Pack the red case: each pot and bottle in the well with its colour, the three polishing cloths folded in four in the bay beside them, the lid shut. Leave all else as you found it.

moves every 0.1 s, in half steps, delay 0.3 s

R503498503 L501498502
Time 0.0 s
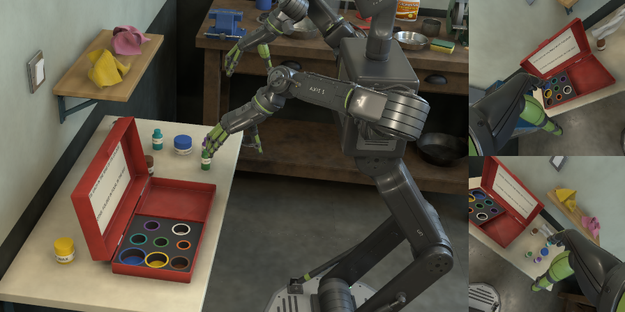C532 R521692670501600500400501499096t515488623i521606624m504606625r487607622l472604602e545642748 L512707591501600500600499501096t515512623i521394624m504394625r487393622l472396602e593650540

hold
Li501500500r500511501l500502501
R501498502 Li502500500m501500500r500542494l502524507
Li502500500m502500500r502563467l506554496
Lr503549448l507560468
Ll505537455
Ll501510466
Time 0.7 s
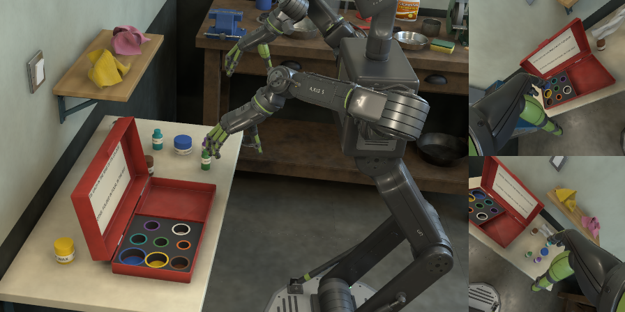C532 R521691670501600500400501499096t515488623i521606624m504606625r487607622l472604602e545642748 L512707591501600500600499501096t515512623i523395624m505394625r487425619l473413608e593650540

hold
Lr500500498l500498495
L504496501r500499496l501499497
L503496495
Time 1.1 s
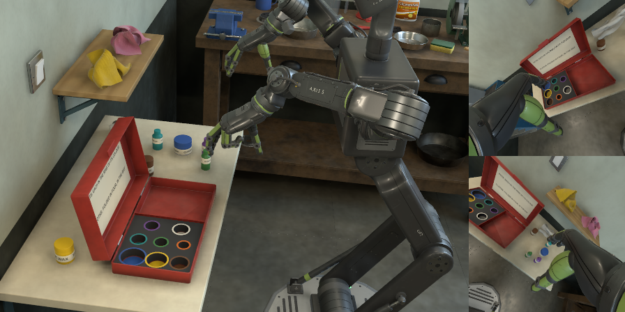C532 R521691670501600500400501499096t515488623i521606624m504606625r487607622l472604602e545642748 L512707591501600500600499501096t515512623i523394624m506394625r490460571l479462566e593650540

L502494484498500499500r500500498l500500499
L503492474496500499500r500500499e514506495
L504490464496498499500e521508493
L506488454496500499500e525516490
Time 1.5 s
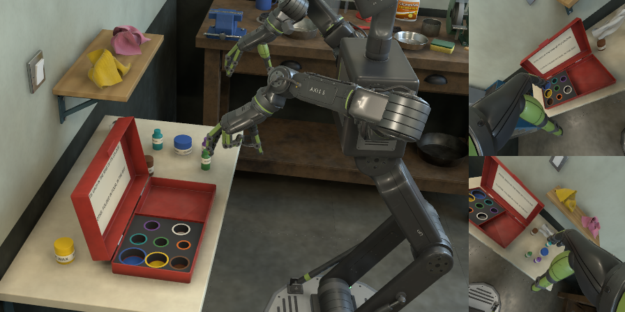C532 R521692670501600500400501499096t515488623i521606624m504606625r487607622l472604602e545642748 L512707590501600500600499501096t515512623i523394624m506394625r490460567l479461560e594651540

L508490446495502497500e526522486
L512492441495502495500e526526486
L515494438496504493500e529530485
L517496436498508493500e529536485
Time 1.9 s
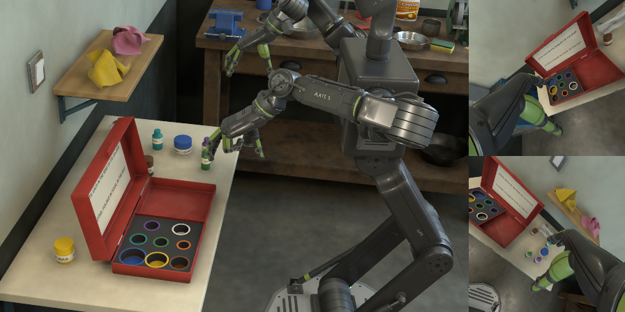C532 R521692670501600500400501499096t515488623i521606624m504606625r487607622l472604602e545642748 L513705581502600498600498501096t515512623i523394624m506394625r490460566l479461560e598653538

L519500439500512492500e525542484
L520506443500516492500e521546485
L520512449502522492500
L520514456505526491500e508552486
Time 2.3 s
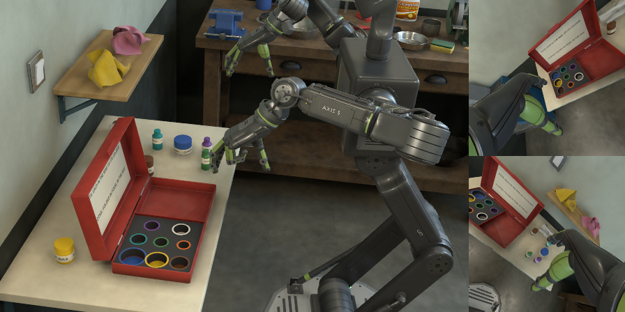C532 R521692670501600500400501499096t515488623i521606624m504606625r487607622l472604602e545642748 L516705567507600496600493496096t515512623i523394624m506394625r490460566l479461560e604660535

L518518465506532491500e502554486
L513520475505536495500e497550489
L507520481505540497500e488548491
L503518490504542499500e479546492
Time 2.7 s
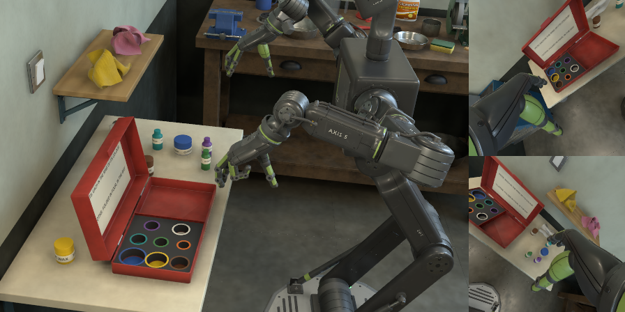C532 R521691670501600500400501499096t515488623i521606624m504606625r487607622l472604602e545642748 L520708557513599498597487479096t515512623i523394624m506394625r490460566l479461560e607671531

L499518498506544500500e471540494
L495514503506546502500e469538494
L492510506505546505500e468530497
L491506510504544507500
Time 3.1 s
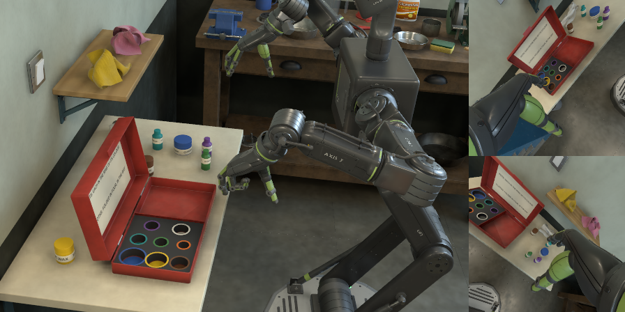C532 R521692670501600500400501499096t515488623i521606624m504606625r487607622l472604602e545642748 L520713553513599499586488450096t515512623i523394624m506394625r490460566l479461560e605682529

L491504512504542507500
L489500511504540509500e468514502
Re499494498 L489496511502536509500e472504503
L491494512502530509500e474502503
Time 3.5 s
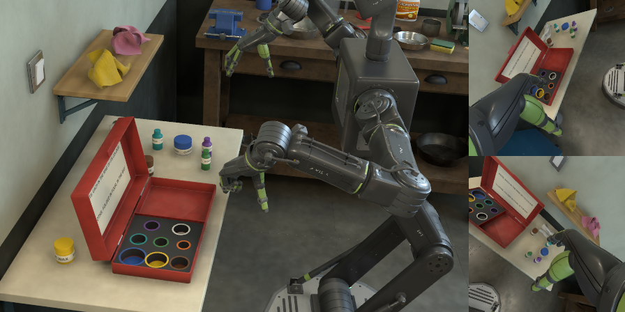C532 R521692670501600500400501499096t515488623i521606624m504606625r487607622l472604602e546642748 L518715554509600500565494424096t515512623i523394624m506394625r490460566l479461560e598688529

Re502500499 L491494510500526508500e477502502
L494494509501520504500e479502502
L497492505501514504500e485500502
L498496506501510502500e492500500
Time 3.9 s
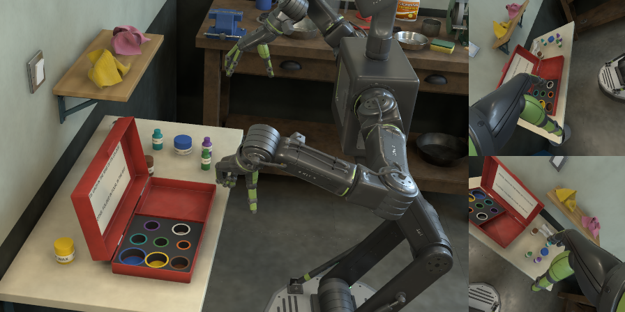C532 R521692670501600500400501499096t515488623i521606624m504606625r487607622l472604602e545641748 L515715556503600500546498411096t515512623i523394624m506394625r490460566l479461560e592690529

L501498504499504502500
hold
hold
hold
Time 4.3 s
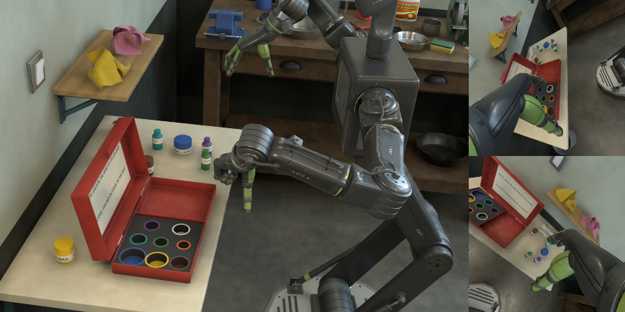C532 R521691670501600500400501499096t515488623i521606624m504606625r487607622l472604602e546641748 L514714557500600500535500406096t515512623i523394624m506394625r490460566l479461560e589690530

hold
L503496503
L505494503
hold
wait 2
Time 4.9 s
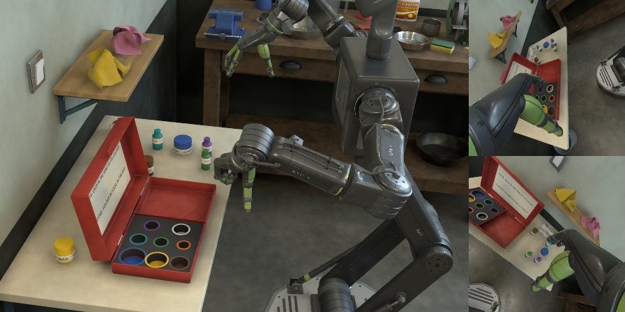C532 R521692670501600500400501499096t515488623i521606624m504606625r487607622l472604602e546641748 L514714557500600500535500406096t515512623i523394624m506394625r490460566l479461560e589690530

B502502499
B507509496
B515518492
B523527489
B529535486
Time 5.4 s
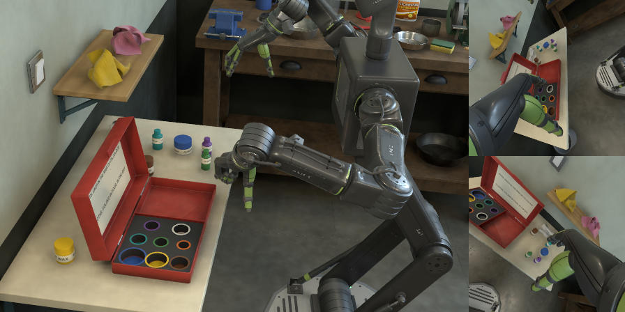C532 R521691670501600500400501499096t515488623i521606624m504606625r487607622l472604602e546641748 L514714557500600500535500406096t515512623i523394624m506394625r490460566l479461560e589690529

B534542483
B539546481
B542549479
B543550478
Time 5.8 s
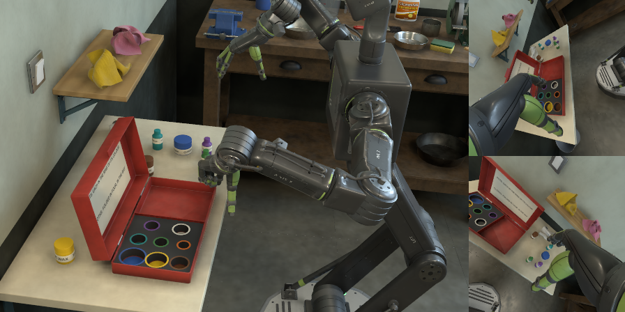C532 R514691663501600500400501502096t515488623i521606624m504606625r487607622l472604602e539641739 L503713550499600500532500405096t515512623i523394624m506394625r490460566l479461560e576690520

B542550478
B541549480
B538546481
B534540483
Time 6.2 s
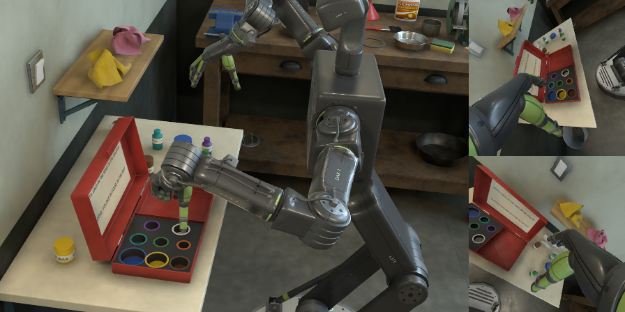C532 R495692647501600500400501508096t515488623i521606624m504606625r487607622l472604602e527641722 L478714535500600500526500404096t515512623i523394624m506394625r490460566l479461560e550690501

B529534485
B523527489
B515519492
B507509496
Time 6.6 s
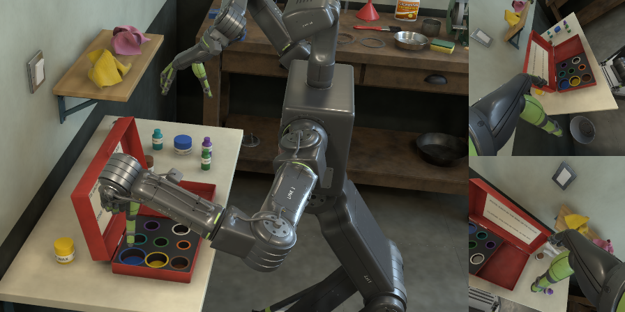C532 R479692635501600500401501513096t515488623i521606624m504606625r487607622l472604602e514641708 L456714525500600500521500402096t515512623i523394624m506394625r490460566l479461560e524690485

hold
hold
hold
hold
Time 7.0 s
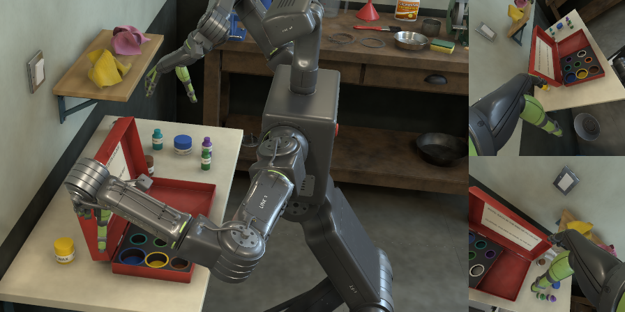C532 R469692629501600500401501517096t515488623i521606624m504606625r487607622l472604602e508641702 L443714519500600500518500402096t515512623i523394624m506394625r490460566l479461560e513690479

hold
hold
hold
hold
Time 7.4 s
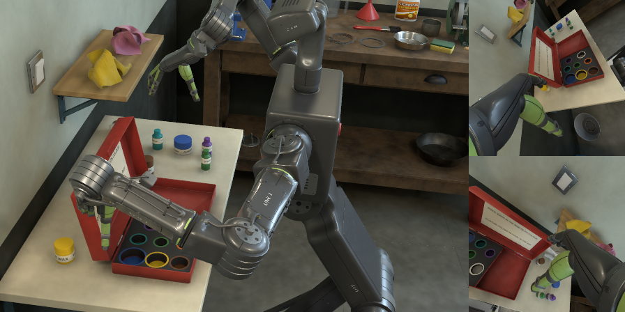C532 R471691630501600500401501516096t515488623i521606624m504606625r487607622l472604602e508641702 L444713520500600500518500402096t515512623i523394624m506394625r490460566l479461560e513690479

hold
L501498502t500499500i500502501m500501500
L493502502500502500500t500496501i500504501m500502500
L484508504500504500500t500491503i500507502m500505501r500500498l500500498
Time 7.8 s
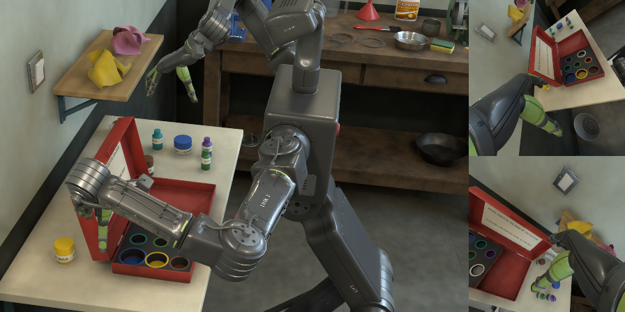C532 R470692629501600500401501516096t515488623i521606624m504606625r487607622l472604602e508641702 L443714519500600500518500402096t515512623i523394624m506394625r490460566l479461560e513690479

L471514509500506500500t500493502i500502501m500502500r500500499l501500500
L458520511500508500500t500498500i501502500m500504500r500500501
L442524513500512500500t500496501i500502500m500501500r500500501
L436528516498512499500t500499499i500502499m500504499
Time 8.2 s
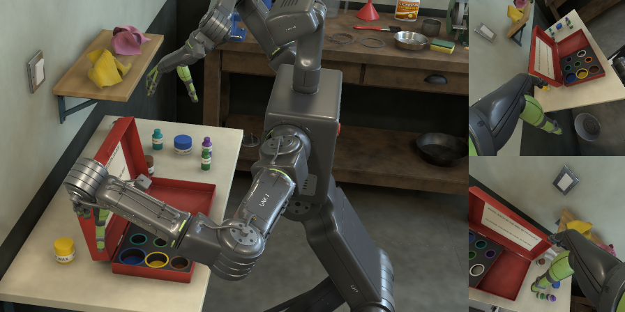C532 R470691629501600500401501516096t515488623i521606624m504606625r487607622l472604602e508641702 L442715520500600500517500401096t515509624i523398625m506395625r490460566l479461560e511691480

L431532517498514501500t500494501i500502500m500503500r500500499l500500499
L432532515499514502500t500482501i500508501m500510500r500500497l500500498
L437532518499512502500t500498500i500502500m500503500r499500500l499500500
R504498501 L444532522498510501500t500492500i500506500m500506500r500500499l500500499
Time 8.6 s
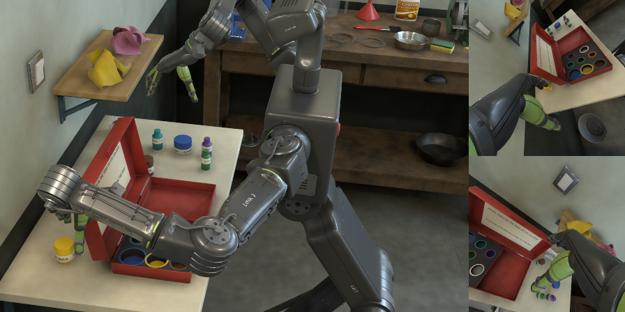C532 R470692629501600500401501516096t515488623i521606624m504606625r487607622l472604602e508641702 L430721522501600500509500400087t515503625i523402626m506400625r490460566l479461560e498694486

L457536528498510501500t500506499i500498500m500501500r500500501l500500501
L468540535500508500500t500495500i500503500m500507500r500499498l501500499
L479542540500506500500t500505499i500499499m501500500r500500501l500500501
L486544544499504502500t500498500i500503500m500503500r500500499l500500499e484514521
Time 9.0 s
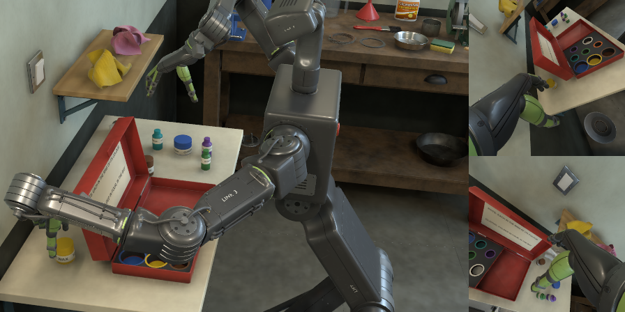C532 R470692629501600500401501516096t515488623i521606624m504606625r487607622l472604602e508641702 L415728526500600500500500400072t515494626i523407626m506407625r490460565l478461559e484697497

L488544544499504502500t500504499i500498500m500499500r500500502l500500501
L490542545t500504499i500499500m500498500
L491538541500502500500t500504499i500500499
L493532535
